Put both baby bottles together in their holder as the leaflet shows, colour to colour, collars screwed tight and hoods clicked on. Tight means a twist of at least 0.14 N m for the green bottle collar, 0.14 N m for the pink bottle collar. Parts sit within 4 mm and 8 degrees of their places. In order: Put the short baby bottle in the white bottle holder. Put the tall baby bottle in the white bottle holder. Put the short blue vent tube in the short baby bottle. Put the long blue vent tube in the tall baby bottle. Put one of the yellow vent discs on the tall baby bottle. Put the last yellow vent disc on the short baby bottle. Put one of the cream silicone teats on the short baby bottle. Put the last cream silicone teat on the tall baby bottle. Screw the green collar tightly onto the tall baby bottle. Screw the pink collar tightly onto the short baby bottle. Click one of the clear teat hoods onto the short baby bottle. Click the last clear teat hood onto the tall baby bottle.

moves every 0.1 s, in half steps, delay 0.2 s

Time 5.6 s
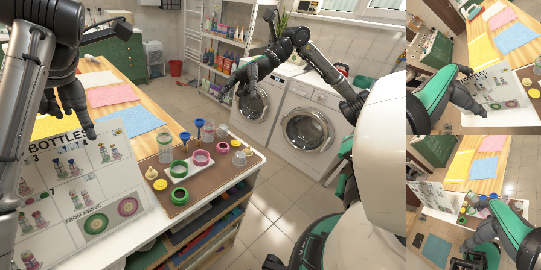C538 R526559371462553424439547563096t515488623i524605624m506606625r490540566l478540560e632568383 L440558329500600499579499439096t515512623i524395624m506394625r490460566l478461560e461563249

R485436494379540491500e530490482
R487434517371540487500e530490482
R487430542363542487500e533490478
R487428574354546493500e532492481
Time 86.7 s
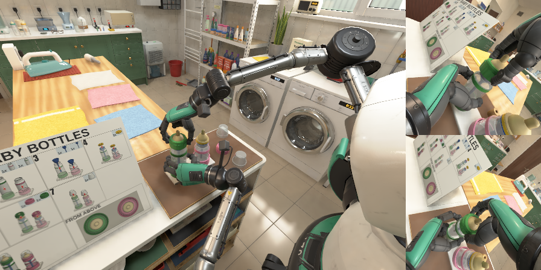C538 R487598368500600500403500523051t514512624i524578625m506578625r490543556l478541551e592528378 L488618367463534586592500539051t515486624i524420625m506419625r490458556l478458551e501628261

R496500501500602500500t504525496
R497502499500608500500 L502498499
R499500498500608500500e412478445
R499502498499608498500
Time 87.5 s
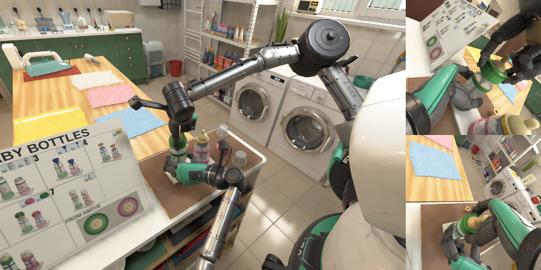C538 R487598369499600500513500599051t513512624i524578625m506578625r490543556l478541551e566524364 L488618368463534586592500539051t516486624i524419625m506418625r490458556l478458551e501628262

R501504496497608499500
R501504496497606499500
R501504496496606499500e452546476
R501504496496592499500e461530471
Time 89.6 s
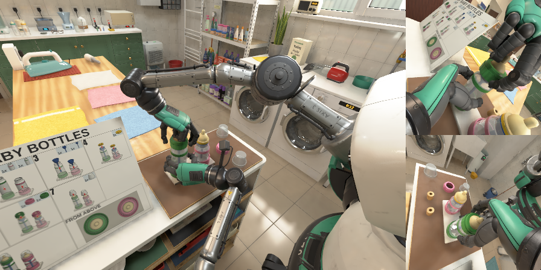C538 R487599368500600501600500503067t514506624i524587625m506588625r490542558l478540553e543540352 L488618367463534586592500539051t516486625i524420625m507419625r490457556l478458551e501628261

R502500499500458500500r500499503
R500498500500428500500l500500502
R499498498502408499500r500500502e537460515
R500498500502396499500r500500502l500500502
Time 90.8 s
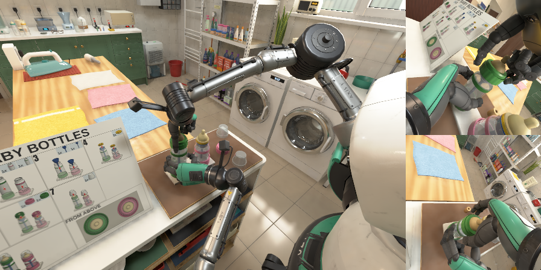C538 R487599368500600500490500600068t515505624i524588625m507588625r490540566l479539560e568527368 L488618367463534587592500539051t516486625i524420625m507419625r490457556l478458551e501628261

R501500502501396502500
R501500502501398502500
R501500502500402500500e555548536
R501500504500406500500
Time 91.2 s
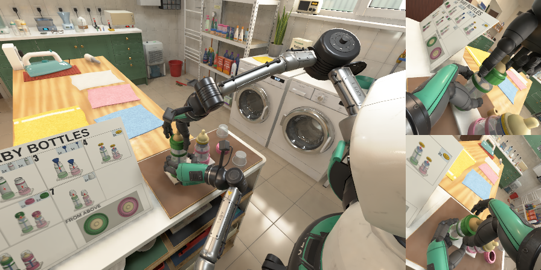C538 R487599368500600501424500565068t515505624i524588625m507588625r490540566l479539560e585531378 L488618367463534587592500539051t516486625i524420625m507419625r490457556l478458551e501628261

R499500503500408500500e524572534
R501502502498408501500e503594535
R501504504497406499500e481592525 Le499500498
R501504504499402498500
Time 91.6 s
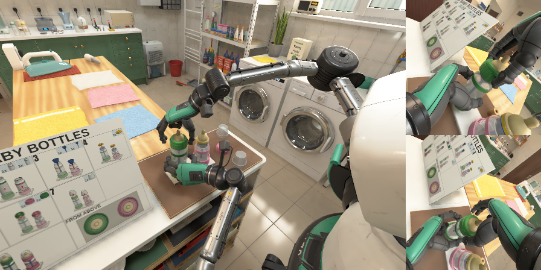C538 R487598367500600502400500500068t515505624i524588625m507588625r490540566l479539560e593542385 L488618367463534586592500539051t516486625i524420625m507419625r490457556l478458551e501628261

R503504501499396498500
R501502497499394498500
R501502497497394497500e406518477
R501502497499394496500
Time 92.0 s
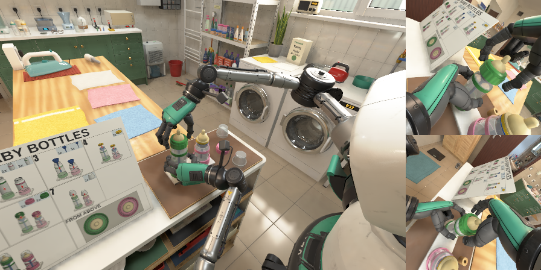C538 R487598368499600502425501434068t515505624i524588625m506588625r490540566l479539560e586557388 L488618368463534586592500539051t516486625i524420625m507419625r490457556l478458551e501628261

R501502496499392498500e395500453
R503504495499398498500
R501500497501416497500e419492447
R501500497501440497500
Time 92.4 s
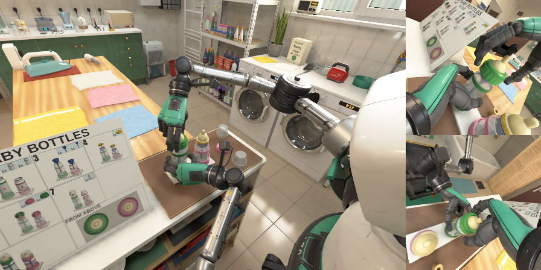C538 R487599368499600501492501400068t515505624i524588625m506588625r490540566l479539560e567560382 L488618368463534586592500539051t516486625i524420625m507419625r490457556l478458551e501628261

R501498497501468497500
hold
hold
hold
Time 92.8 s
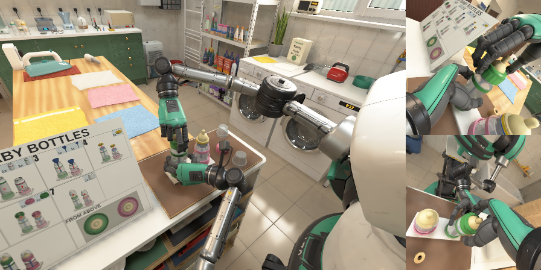C538 R487598367499600500537500407068t515505624i524588625m507588625r490540566l479539560e555559374 L488618367463534586592500539051t516486625i524420625m507419625r490457556l478458551e501628261

R502500499t500504500i500495500m500496500 Lt501477496i500513499m499513498
Rt500505500i500494500m500495500
Rt500505500i500494500m500495500
Rt500505500i500494500m500495500
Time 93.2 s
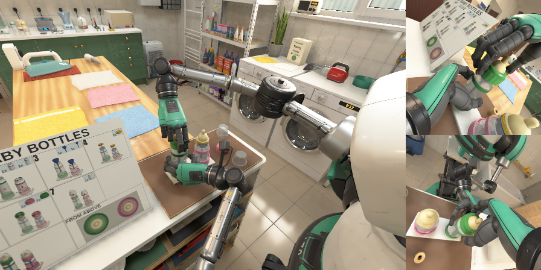C538 R487599367499600500537500407064t515507624i524585625m506586625r490540566l479539560e555559374 L488618367463534586592500539051t516486625i524420625m506419625r490457556l478458551e501628261

Rt500504500i500495500m500495500
Rt500499500i500499500m500495500
R500498500500508500500t500499500m500495500
R500498500500528500500t500502500i499499500m500499500
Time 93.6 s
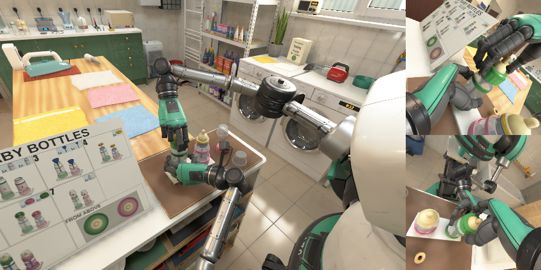C538 R487599367500600500537500407054t515511624i524580625m506580625r490540566l479539560e555559374 L488618367463534586592500539051t515486625i525420626m506419625r490457556l478458551e501628261

R500500500500554500500t501513499i499494500m500497499r500500498l500500499e548498535
R501500502500580500500t501522497i499490499m500493498r500500497l500500497
R501498502498598501500t502524496i499488498m499490497
R499496503499606503500r500500497l501500497e602490546
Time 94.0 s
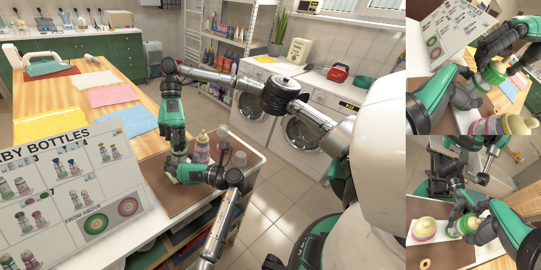C538 R487599367500600501511501401052t515512624i524580625m507579625r490540565l479539559e559559377 L488618367464534587592500539051t515486625i525420626m506419625r490457556l478458551e501628261

R498496501499608503500t503524496i499486498m500488497r500500497
R499496498499608503500r500500497l501501498
R499496498497606503500m500489498r500500497l500500498e583472514
R500496500497602503500
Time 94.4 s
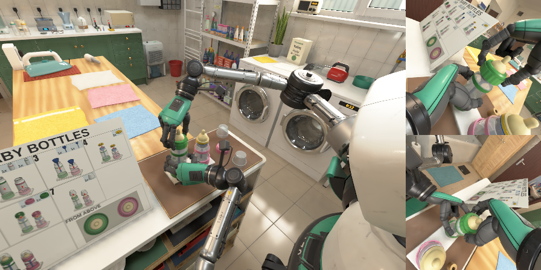C538 R487599368501600501440502420050t515513624i524579625m506578625r490540561l479540555e579557386 L488618368463534587592500539051t515486625i525420626m506419625r490457556l478458551e501628261

R499496498499598503500r500501497l500500498
R499496496499594503500
R497496497499592503500e508448485
R497498499499594503500i498488498r499501499l500501499 Lt503477496i498513498m499513497
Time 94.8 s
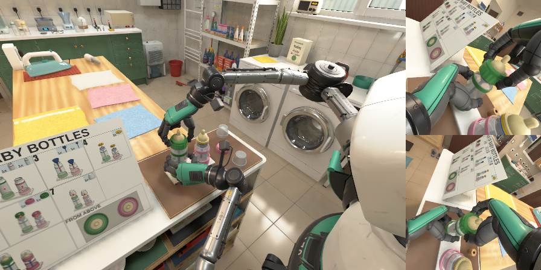C538 R487599368501600500402501481050t514513624i524578625m506577625r491541558l479540553e592551388 L488618367463534587592500539051t515486625i525420626m506419625r490457556l478458551e501628261

R497498499501598502500
R498498501501602502500
R498498501500606500500t505525495r500501499l500501499e428454463
R498498501500608500500
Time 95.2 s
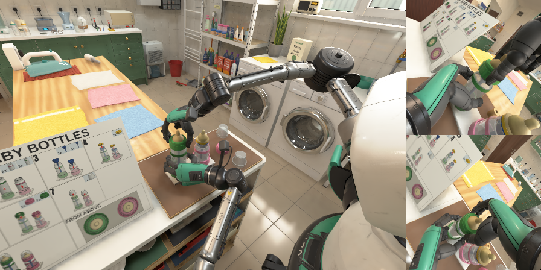C538 R487599368500600499412501548050t514513624i523578625m506577625r490541557l479541552e591541384 L488618367463534586592500539051t516486625i524420626m506419625r490457556l478458551e501628261

R498498501502608499500
R500498500502608499500e409482449 Lt500478496
R500498500501608497500
R500498500499608498500e415504449
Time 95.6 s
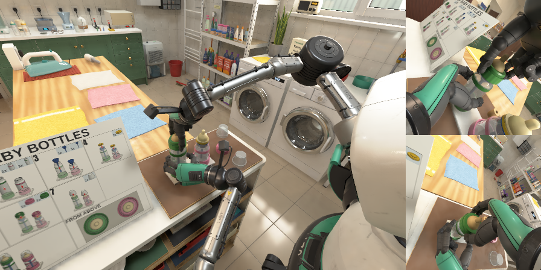C538 R487599368499600499471501596050t515513624i523578625m506577625r490542556l478542551e576534377 L488618367463534586592500539051t517486625i524419626m506419625r490457556l478458551e501628261

R499500498499608498500
R501500497499606498500
R501500497499606498500e437534462
R501500497499608498500e447532461
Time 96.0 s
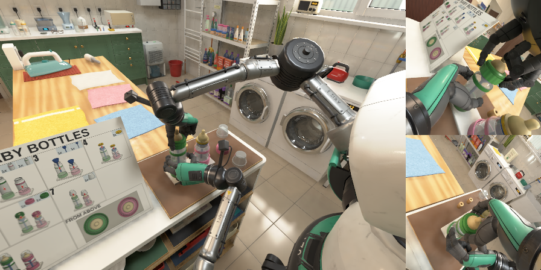C538 R487599368499600500547500589050t515513624i523579625m506577625r490542556l478542551e559534367 L488618368463534586592500539051t517486625i524419626m506419625r490457556l478458551e501628262

R503502497499608498500e450516452
R501500497497594499500e460504450
R499500498498576501500e469496453
R499500498498548501500e480496465
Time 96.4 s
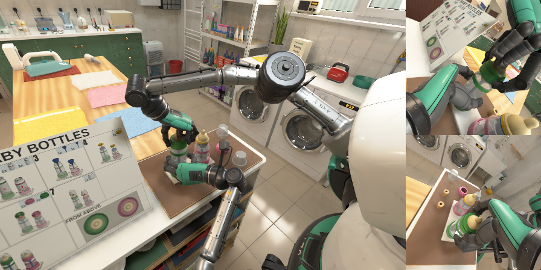C538 R488599368500600501595500532050t515513624i523579625m506577625r490542556l478542551e547540359 L488618368463534586592500539051t516486625i524420626m506419625r490457556l478458551e501628262

R497498499498522501500
hold
Rt502524496i499487498r500501499
Rt502523496
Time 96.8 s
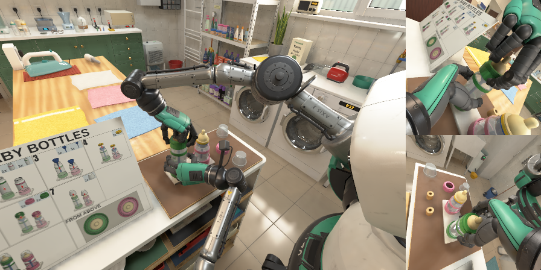C538 R488599368500600501600500502050t515513624i523579625m506577625r490542556l478542551e542539351 L488618368463534587592500539051t515486625i524420626m506419625r490457556l478458551e501628262

Rt501511499i500494500m500495499
Rt501500500i500501500m500500501r500499501
Rt500499500m500501500
Rt500499500i500501500m500501500
Rt500498500i500502500m500502500
Rt501497500i500503500m500503500
Rt500494500i500508500m500509500r500499504l500499501
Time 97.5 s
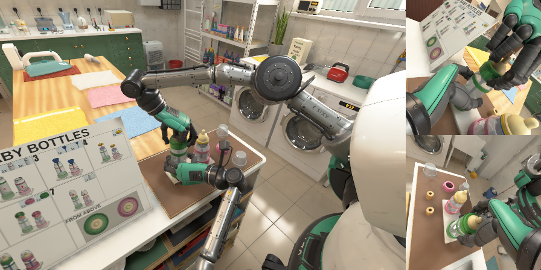C538 R487599368500600500600500502055t515511624i523581625m506580625r490542556l478542551e542539351 L488618368463534586592500539051t515486625i524420625m506419625r490457556l478458551e501628262

Ri500506500m500509499l501498505
Rt500497500i500503500m500505499l500499504
R502500499r500499505l500499503
R502500499500484500500m500499500l500500502
